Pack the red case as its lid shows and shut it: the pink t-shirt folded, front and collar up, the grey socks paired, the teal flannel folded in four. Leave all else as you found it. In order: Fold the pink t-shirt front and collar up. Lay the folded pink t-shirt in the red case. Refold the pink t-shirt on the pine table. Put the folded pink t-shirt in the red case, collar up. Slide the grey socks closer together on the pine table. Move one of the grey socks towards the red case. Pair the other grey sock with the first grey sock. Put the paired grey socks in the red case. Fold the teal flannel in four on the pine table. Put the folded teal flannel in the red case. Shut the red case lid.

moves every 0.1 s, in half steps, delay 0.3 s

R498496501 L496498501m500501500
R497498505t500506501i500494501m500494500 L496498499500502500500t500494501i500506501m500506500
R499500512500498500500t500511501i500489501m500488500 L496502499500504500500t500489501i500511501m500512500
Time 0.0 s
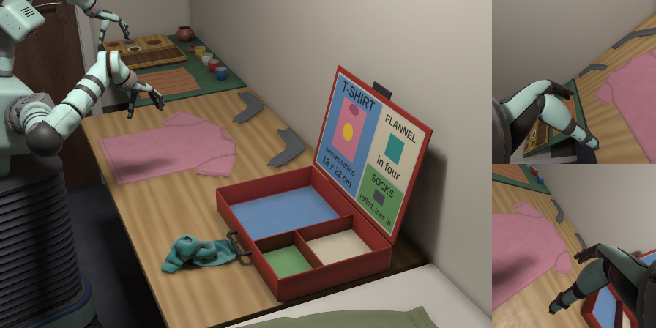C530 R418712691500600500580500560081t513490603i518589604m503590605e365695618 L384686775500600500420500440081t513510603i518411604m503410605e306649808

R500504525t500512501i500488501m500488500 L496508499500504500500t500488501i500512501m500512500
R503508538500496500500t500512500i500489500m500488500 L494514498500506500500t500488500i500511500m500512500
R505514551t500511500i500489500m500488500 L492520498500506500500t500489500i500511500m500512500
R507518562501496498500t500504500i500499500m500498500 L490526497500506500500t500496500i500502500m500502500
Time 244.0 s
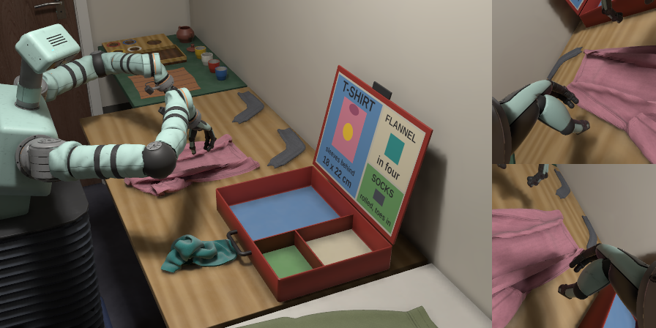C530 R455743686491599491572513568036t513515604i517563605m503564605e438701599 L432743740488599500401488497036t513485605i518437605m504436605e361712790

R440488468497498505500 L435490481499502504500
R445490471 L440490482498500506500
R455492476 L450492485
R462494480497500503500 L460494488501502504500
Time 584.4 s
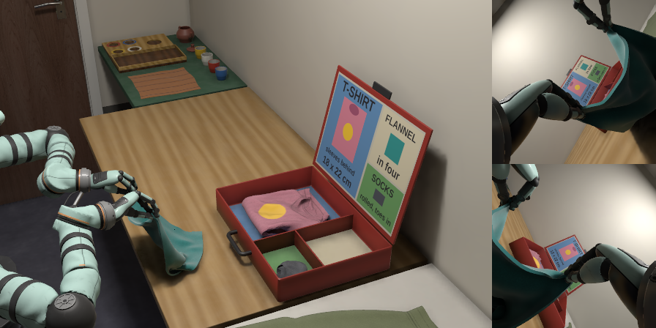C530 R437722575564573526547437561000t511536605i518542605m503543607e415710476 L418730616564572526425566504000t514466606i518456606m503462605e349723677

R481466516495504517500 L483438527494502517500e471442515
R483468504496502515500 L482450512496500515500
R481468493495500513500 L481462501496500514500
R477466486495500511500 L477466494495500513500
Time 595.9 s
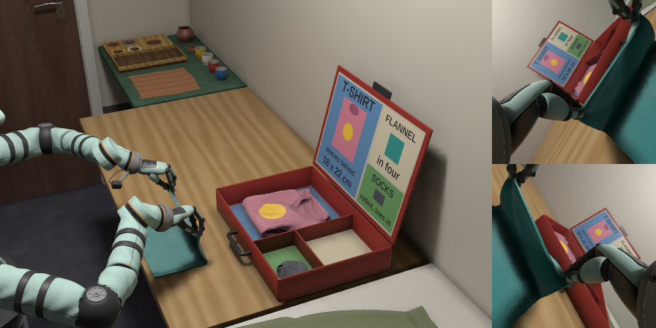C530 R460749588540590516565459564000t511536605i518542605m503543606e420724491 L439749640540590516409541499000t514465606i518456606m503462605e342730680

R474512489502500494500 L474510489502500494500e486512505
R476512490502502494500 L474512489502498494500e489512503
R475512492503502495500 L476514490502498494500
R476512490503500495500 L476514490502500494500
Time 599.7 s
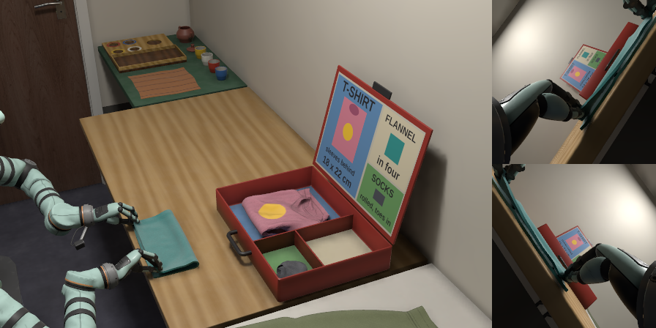C530 R436769578573562530546424546000t510535604i517545605m503547605e404754480 L414768630573561530436577500000t515466605i519454606m503458604e322757677

R501490502t500496500i500502500m500501500 L502492501t500504500i500498500m500495500
L501492498m500499500
R495494497i500499500 L494494498t500499500m500501500
R487494493t500501500 L486494496
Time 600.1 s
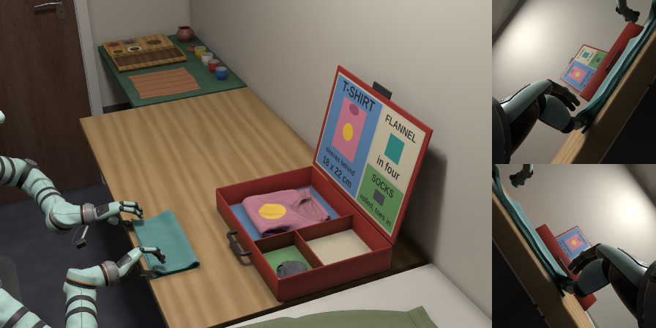C530 R436767579573562530546424546025t513521604i517558605m504557605e404753481 L415767630573561530436576500024t513479604i518442605m503442605e323757677

R480496489 L478494496
R475496483e494502490 L470496494
R472496482e495500488 L467496493
R473496483 L469496494
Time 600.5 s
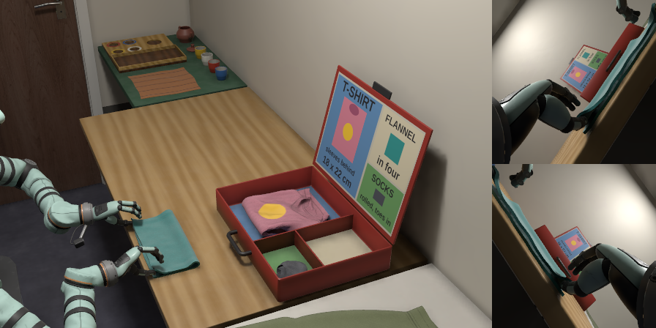C530 R434767577573562530546424546023t513521604i517557605m503557605e403754479 L413767629573561530436577500022t513478604i518443606m503443605e321757677

R479496486 L476496496
R486494490499500502500 L485496496499500502500e498498501
R497486495494498507500 L492488500498500508500e506486508
R502476499488494515500 L498476506496502515500
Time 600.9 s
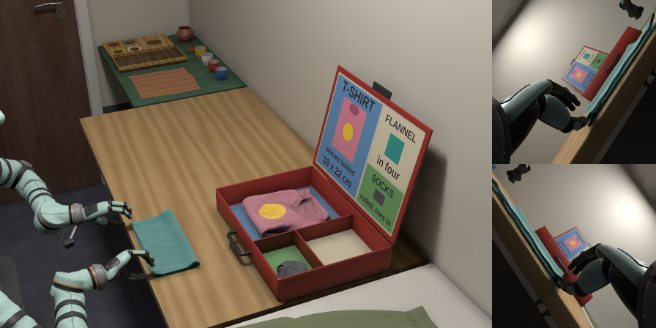C530 R429766574573562530546424546023t513521604i517557605m503557605e402754476 L406766628573561530436577500022t513478604i518443606m503443605e317759678

R506462500484492521500 L503462511494504523500
R511450499481490524500 L505452514494506530500
R511446499479490526500e539422500 L505446514494506530500
R509448498481490526500e534418503 L503446513492506529500
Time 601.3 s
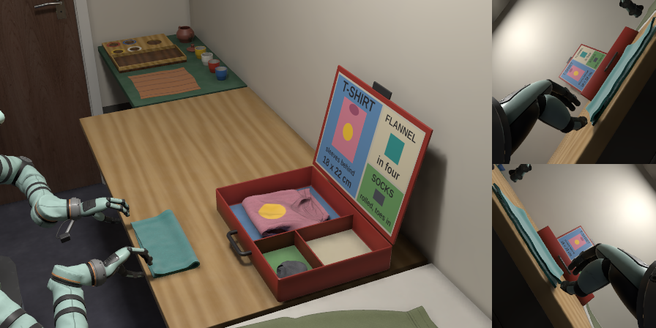C530 R429762573565571528551433553023t513521604i517557605m503557605e405748475 L406762629566570527427569499022t513478604i518443606m503443605e319754680

R506456500483492525500 L501456511493506525500
R504468499484492521500 L500468506497504520500
R501482498 L499482502499502512500
L498492499
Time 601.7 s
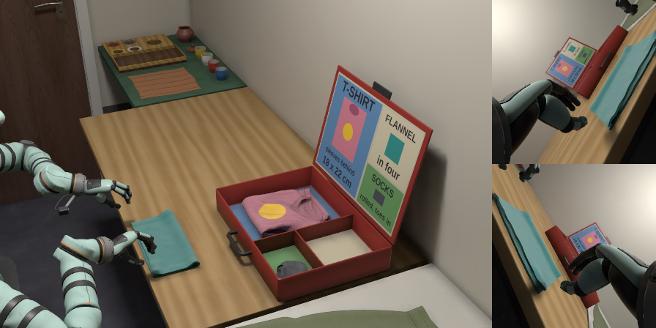C530 R431752573548585520558451565023t513522604i517557605m503557605e412732475 L407752632551584520415552500022t513478604i518443606m503443605e324742685

R498496499499500502500
hold
hold
R501498502498494501500t500497500i500503500m500504500
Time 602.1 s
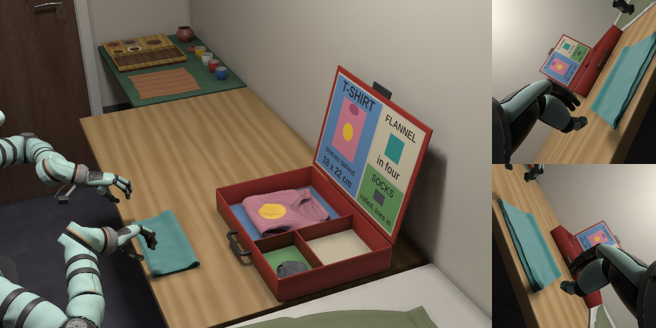C530 R431751573543588518559457569023t513522604i517557605m503557605e413728475 L406751632546586520412547501022t513478604i518443606m503443605e325739686

R502496507497486505500t500491500i500509500m500509500
R503494511496482509500t500492500
R506494518493480511500
R509492523493478511500
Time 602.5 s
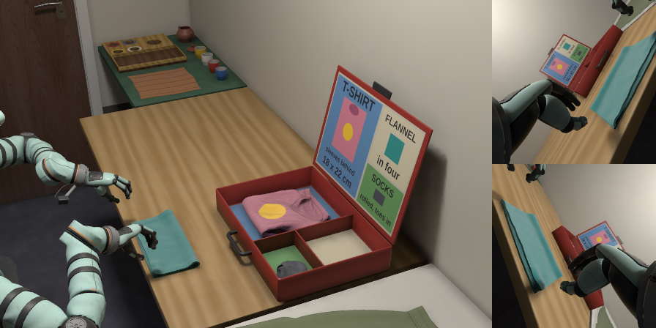C530 R432751573540590518556460572030t513518604i517560605m503561605e413726475 L406751633546586520412547501022t513478604i518443606m503443605e325739686

R509490527493474511500
R511492530493472513500
R510492532493474513500
R510490534493472513500
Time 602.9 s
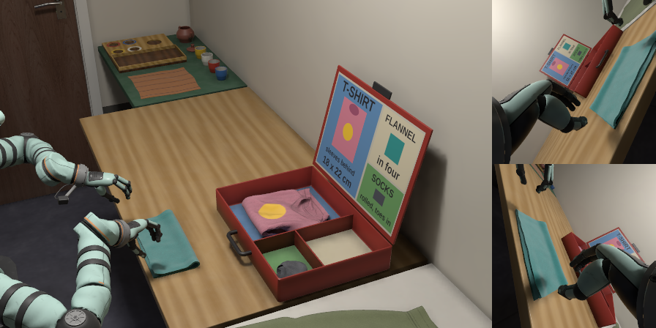C530 R434750578530594519546468583040t513513604i517566605m503565605e415722476 L406751633546586520412547500022t513478604i518443606m503443605e325739686

R511492536492472514500
R511492536492472514500
R507492535493472513500
R506492534493472511500
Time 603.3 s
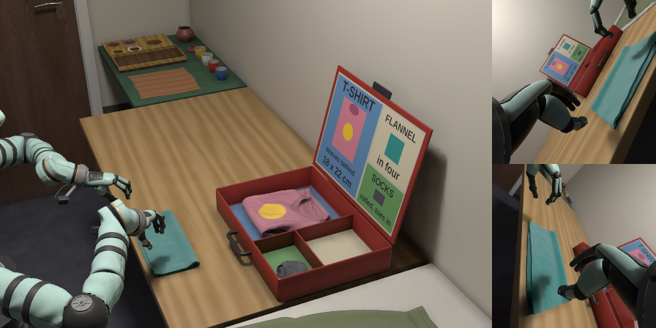C530 R436749586515597518530478593040t513513604i517566605m503566605e418718483 L406751633546586520412547500022t513478604i518443606m503443605e326739686

R504494532493474511500
R500500531494474507500
R498504531493474502500
R498510532494476498500
